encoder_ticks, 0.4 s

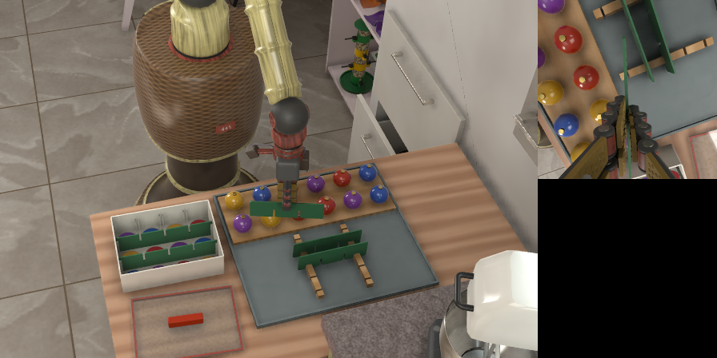R joints 4 24 26 87 2 42 -67, 637 -31 156, 1 2 -100, 88 -47 0, 2. Torso joints 200. Base. Camera 1717 -641 1557, -61 32 -73, 43 90 3
2088,2315,2345,3040,2069,2530,1291,2,200,0,0,2048

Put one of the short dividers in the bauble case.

2179,2293,2356,3067,2073,2512,1395,0,200,0,0,2048
